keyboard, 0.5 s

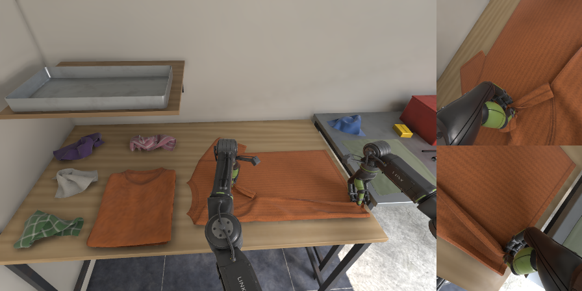R 557 748 549, 5 70 -71, -3 71 70, 0, tips 17 44 122, 23 58 126, 4 58 126, -12 52 122, -28 53 109. L 62 737 623, -12 94 -32, -33 -34 -88, 0, tips 18 -47 121, 22 -61 126, 4 -55 124, -12 -53 122, -28 -56 109. Base. Camera 777, 1 65 76, 100 -1 0

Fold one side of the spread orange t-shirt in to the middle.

L> s1
